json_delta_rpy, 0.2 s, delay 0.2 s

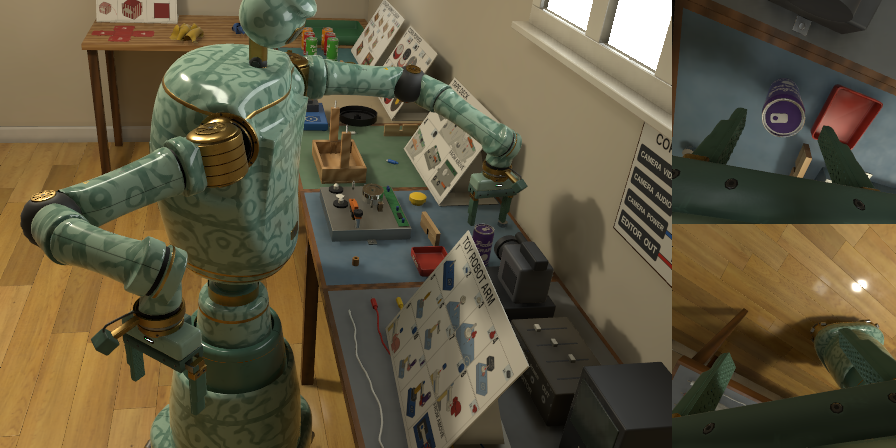R 127 -638 248, 1 1 -100, -94 35 0, 110. L 589 244 142, 0 1 -100, -88 -48 0, 76. Base. Camera 494 -1350 982, -16 85 -50, 98 21 6

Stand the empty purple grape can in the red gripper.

{"left": {"position": {"x": -0.2, "y": 0.3, "z": -19.1}}}
